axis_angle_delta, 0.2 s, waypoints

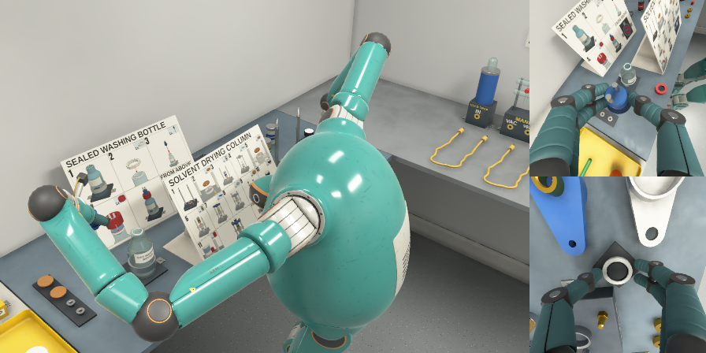R 141 -617 31, 0 -1 -100, -92 40 0, 44, tips 0 -30 145, 12 31 147, -12 31 146. L 472 305 340, 20 -69 -69, -98 -10 -19, 22, tips 0 20 145, 12 -19 146, -12 -19 146. Base. Camera -268 1132 1145, 29 -78 -56, -94 -35 0

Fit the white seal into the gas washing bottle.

right position: 0.0 0.0 -0.6; rotation: -0.30 -0.12 -0.94 0.2; gripper: 3.3; thumb: 0.0 0.3 0.0; index: 0.0 -0.2 0.0; middle: 0.0 -0.2 0.0
left position: 0.0 0.0 0.0; gripper: 0.8; thumb: 0.0 -1.0 -0.3; index: 0.0 0.7 -0.2; middle: 0.0 0.8 -0.2
base: 0.0 0.0 0.0
